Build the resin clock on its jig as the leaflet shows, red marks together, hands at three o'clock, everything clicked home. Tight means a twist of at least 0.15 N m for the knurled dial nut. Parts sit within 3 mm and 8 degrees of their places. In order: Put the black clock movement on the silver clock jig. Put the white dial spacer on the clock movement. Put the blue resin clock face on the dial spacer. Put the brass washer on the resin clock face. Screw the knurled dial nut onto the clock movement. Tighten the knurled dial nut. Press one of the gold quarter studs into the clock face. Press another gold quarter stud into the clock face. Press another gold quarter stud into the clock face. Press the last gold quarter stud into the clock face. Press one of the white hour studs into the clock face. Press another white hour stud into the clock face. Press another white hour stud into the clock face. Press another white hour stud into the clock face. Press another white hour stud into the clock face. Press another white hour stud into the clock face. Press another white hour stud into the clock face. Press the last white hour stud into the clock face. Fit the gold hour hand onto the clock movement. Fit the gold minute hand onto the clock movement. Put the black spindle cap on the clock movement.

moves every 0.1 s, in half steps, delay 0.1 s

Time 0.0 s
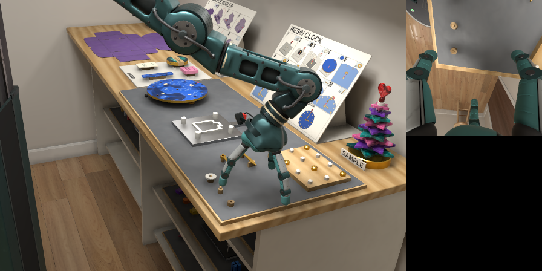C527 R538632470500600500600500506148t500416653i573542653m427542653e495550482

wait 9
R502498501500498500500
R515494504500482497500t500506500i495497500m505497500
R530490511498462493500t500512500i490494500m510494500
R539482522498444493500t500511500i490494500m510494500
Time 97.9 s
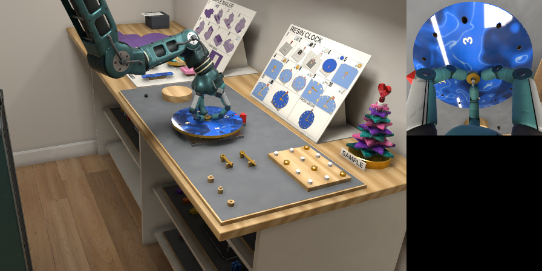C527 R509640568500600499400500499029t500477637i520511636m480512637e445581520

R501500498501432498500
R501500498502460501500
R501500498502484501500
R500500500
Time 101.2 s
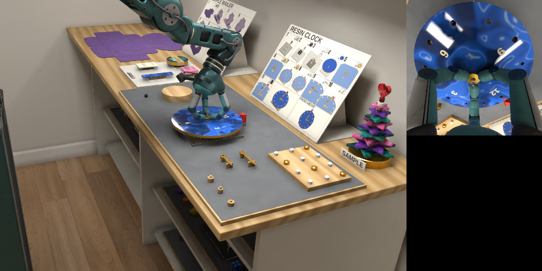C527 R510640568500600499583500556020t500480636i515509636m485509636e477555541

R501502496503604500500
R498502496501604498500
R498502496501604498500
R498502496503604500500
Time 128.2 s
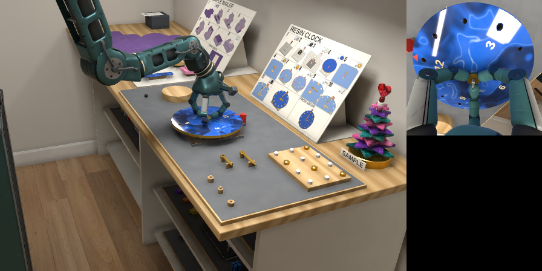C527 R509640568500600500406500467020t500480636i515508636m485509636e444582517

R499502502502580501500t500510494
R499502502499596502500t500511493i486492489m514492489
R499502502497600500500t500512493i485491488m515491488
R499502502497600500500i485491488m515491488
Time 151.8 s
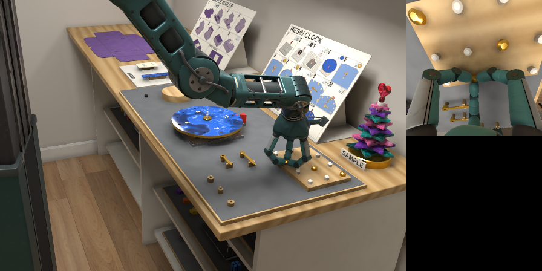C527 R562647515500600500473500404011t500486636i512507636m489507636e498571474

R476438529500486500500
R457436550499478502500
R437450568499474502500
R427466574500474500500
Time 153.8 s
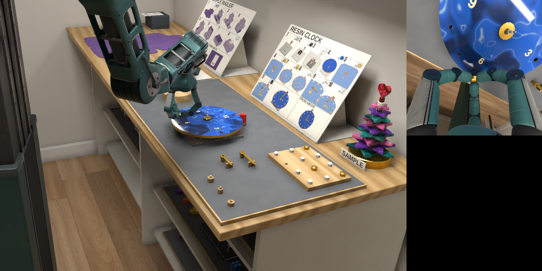C527 R488635558500600499549500413011t500486636i512507636m489507636e468580484

Ri487491490m513491489
Ri487491490m513491489
Ri487491489m513491489
R501500498i487491489m513491489
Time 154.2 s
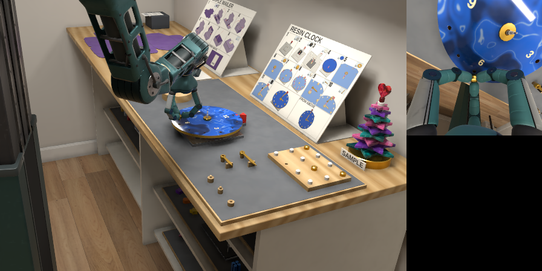C527 R488635558499600500549500413011t500486636i512507636m489507636e468580484

Ri487491489m513491489
Ri487491489m513491489
R500502500i487491489m513491488
R500508500i487491489m513491488
R500516500i487491489m513491489
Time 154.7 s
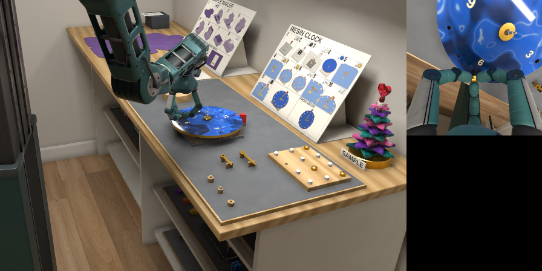C527 R489636558499600500549500413011t500486636i512507636m489507636e468580484

R500520500i487491489m513491489
R502518501501500498500i487491489m513491489
Ri487491489m513491488
R501504498i487491489m513491488
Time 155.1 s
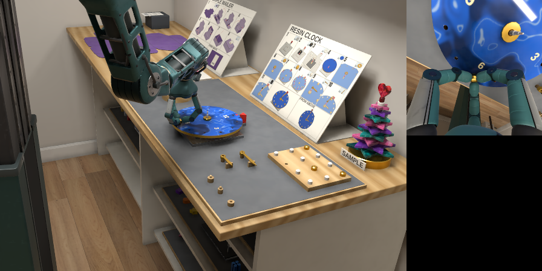C527 R489640558500600500549500413011t500486636i512507636m489507636e468580484

Ri487491489m513491489
R500500500i487491489m513491489
R500500500i488491489m513491489
R503504500i488491489m513491488
R504508501i488491489m513491488
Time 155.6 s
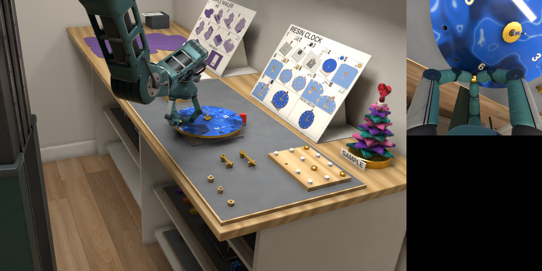C527 R489640558500600500549500413011t500486636i512507636m489507636e468580484

R504512501i488491490m513491489
R506516502i488491490m513491489
R507520504i488491490m513491489
R507524504i488491490m513491489
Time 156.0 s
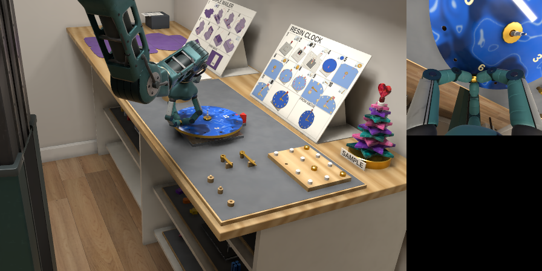C527 R489640558500600501549501413011t500486635i512507635m488507636e468580484

R510524503
R509520502
R506510502
R503502500
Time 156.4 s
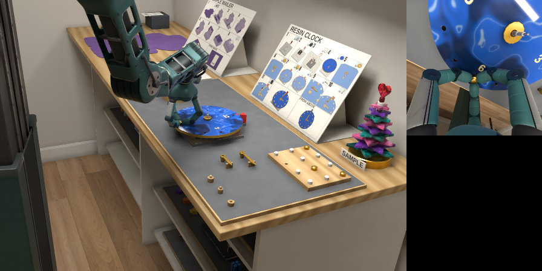C527 R489641558500600501549501413011t500486635i512507634m488507635e468580485

R501494498
R498490499
R498490499
hold
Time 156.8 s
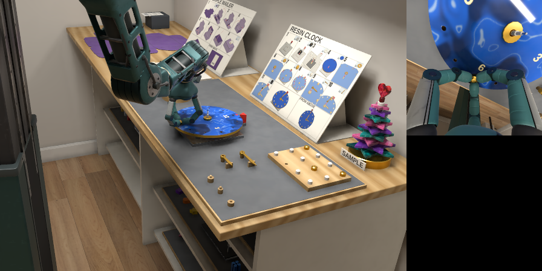C527 R489640558500600500549500413011t500486636i512507635m488507636e468580484

Ri486492489
hold
hold
R499502502t500505497i493496495m508496495
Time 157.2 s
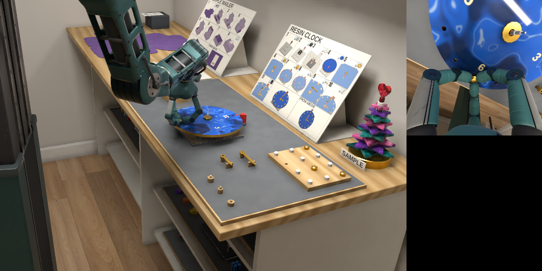C527 R489640558500600500549500413011t500486636i512507635m488507636e468580484

R500504500t500500499i499500500m501500500
Rt500499500i501500500m499500500
R501498498t500498500i502501500m498501500
R501480498500502500500t500497501i503502500m498501500
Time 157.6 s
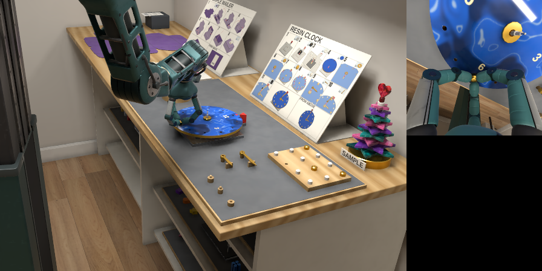C527 R489640558500600500549500413011t500485636i512507636m488507636e468580484

R506458499500506500500t500496500i504502500m496502500
R524438499500512500500t500491500i508505500m492505500
R548430495499520502500
R574440491499524502500i505503501
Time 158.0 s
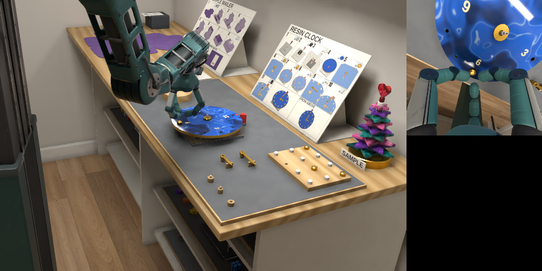C527 R491632558500600500545500411021t500481636i516509636m484509636e468580484

R591456486498524499500
R600472481498524499500i501501501
R601482477500524500500
R601488471500524500500
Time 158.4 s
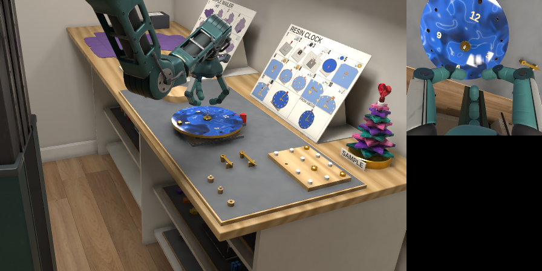C527 R509622555500600500528500404032t500475636i521512636m479512636e476577486

R600494466498524499500t500500501
R598498459498524499500
R596498455501524498500
R593500449501524498500
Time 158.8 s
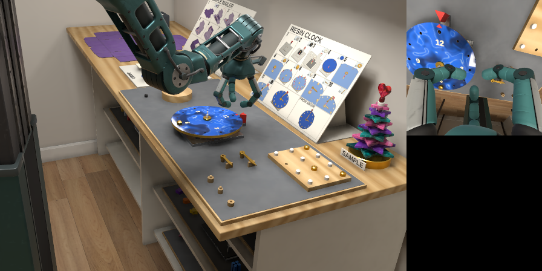C527 R530620548499600500511500401033t500475637i521512637m479512636e486574486

R591500445498522499500
R588498443498522499500
R586500439498522499500
R581500435500522500500
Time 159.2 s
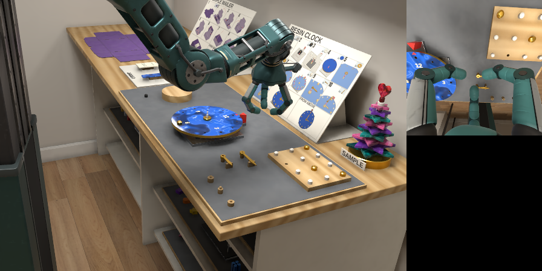C527 R552620535499600500491500400033t500475637i521512637m479512636e497570482

R580498431501522498500
R576500425500522497500
R572500424498522499500
R560500430500518500500
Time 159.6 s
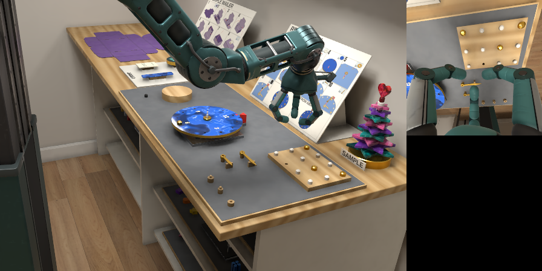C527 R568620522500600500477500403033t500475637i521512637m479512636e503567478

R548498441500516500500
R533498460498510499500
R519500477498506499500
R508500491
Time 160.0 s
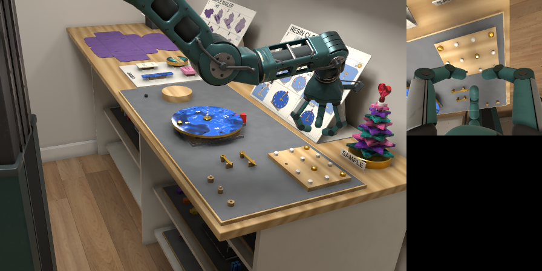C527 R579620509499600500466500406033t500475637i521512637m479512636e510563473

R503500497
hold
hold
R500504500
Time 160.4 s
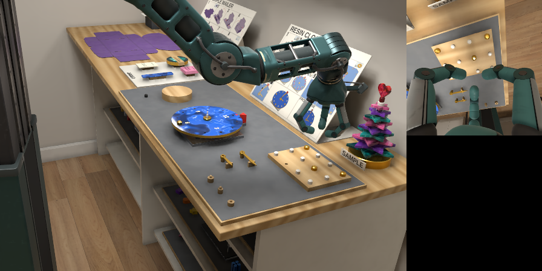C527 R579620508500600500465500406033t500475637i521512637m479512636e510563473

R500516500e498518499
R500532500e498538499
R500546500e498548499
R500552500e498546499
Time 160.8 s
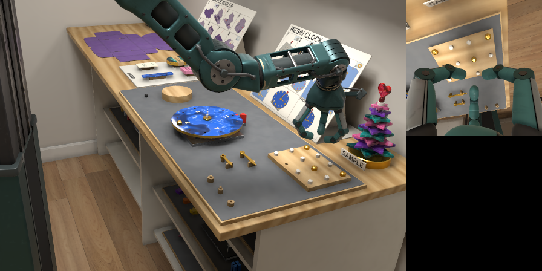C527 R579625508500600500465500406033t500475637i521512637m479512636e510567473

R500554500e498544499
R500548500e498544499
R500534500e500544500
R500518500e498532499
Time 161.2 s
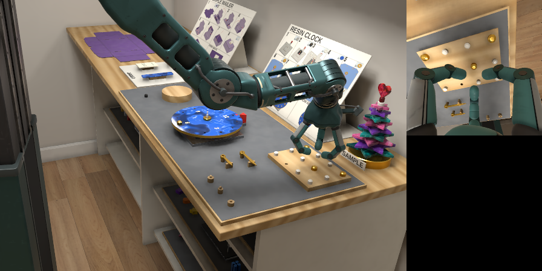C527 R579636508500600500465500406033t500475637i521512637m479512636e510576473

hold
hold
R500510500
R499520502501502498500
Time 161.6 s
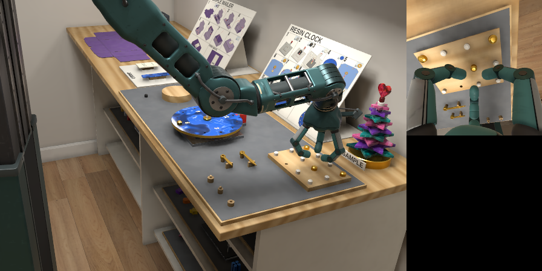C527 R579638508500600500465500406033t500475637i521512637m479512636e510580473

R499516502
hold
R500502500
hold
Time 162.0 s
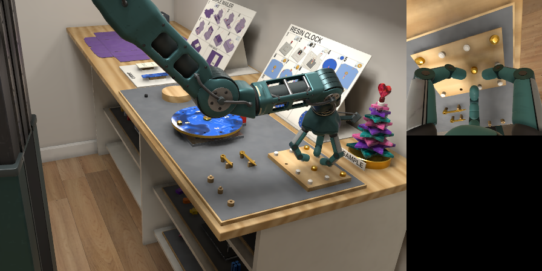C527 R579640508501600500464500407033t500475637i521512637m479512636e509581473

hold
hold
R501514498t500501500i499500500
R503526500t500504498i495497497m504498498
R503532500t500502500i498499500m502499500
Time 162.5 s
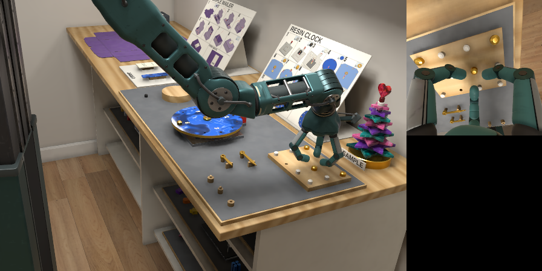C527 R579642508500600500464500407032t500475637i521512637m479512636e510580473

R503528500t500502499i497498499m503498499
R500518500t500506497i493496496m508496496
Rt500499500i499500500m500500501
Rt500504499i495497498m505497498
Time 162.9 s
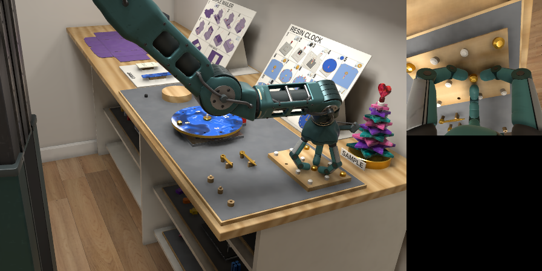C527 R580647508501600500464500407024t500479635i517510635m483510635e510580473

Rt500499502i503502503m497502503
Rt500501501i500500502m500500502
Rt500503501i498499502m502499502
Rt500505501
Ri496498500m504498500
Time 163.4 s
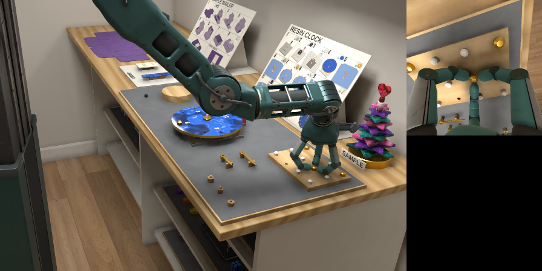C527 R579647508501600500464500407018t500482636i515508636m485509637e510580473

Rt500504500i496498500m504497500
Rt500499500i496498500m504497500
Rt500503497i495497496m505497496
Rt500508494i490494491m510494491
R500498500t500512492i486492487m514492487
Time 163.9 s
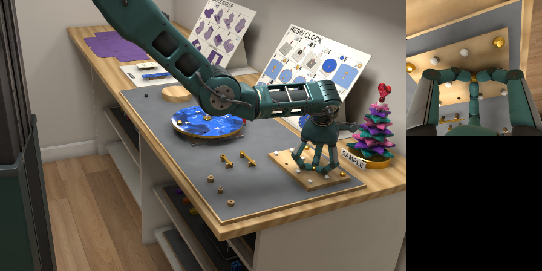C527 R579647508501600500464500407012t500484637i512507637m488507637e510580473

R499478502500498500500
R495454506500494500500t500510493
R477438525500488500500
R458436546499484502500
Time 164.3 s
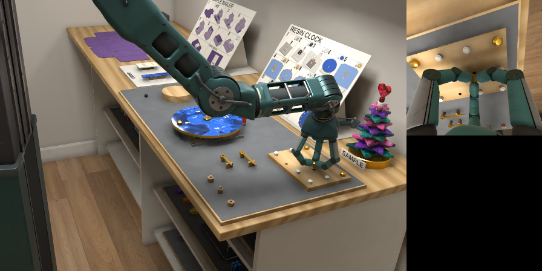C527 R579642509501600500466501406011t500486636i511507636m488507636e510580473

R439450562499480502500
R429466571500480503500
R421480572502480501500
R415488570500480500500
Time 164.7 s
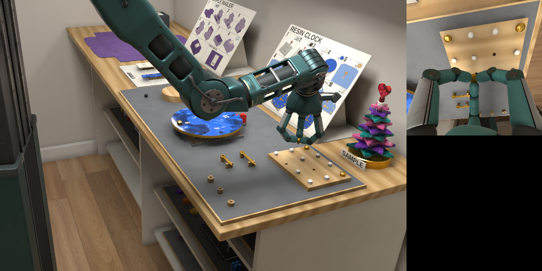C527 R567631521500600500479500402011t500486635i511507636m488507636e504584478

R411494564499480502500
R409496560499480502500
R406500555502480501500
R401502551502478501500
